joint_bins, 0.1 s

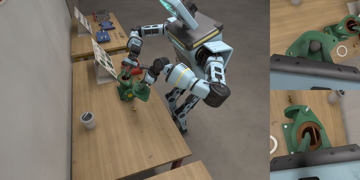R joints 108 31 -88 108 -127 56 -13, 570 -13 965, 54 45 -71, 80 -1 60, 30. L joints 118 62 -80 122 -102 71 34, 522 231 1049, 50 -26 -83, -46 -89 0, 31. Torso joints 420. Base. Camera 729 922 1703, -17 -70 -69, -96 28 -5

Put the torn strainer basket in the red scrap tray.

128 128 128 128 128 128 128 70 128 128 128 128 128 128 128 1 128 128 128 128
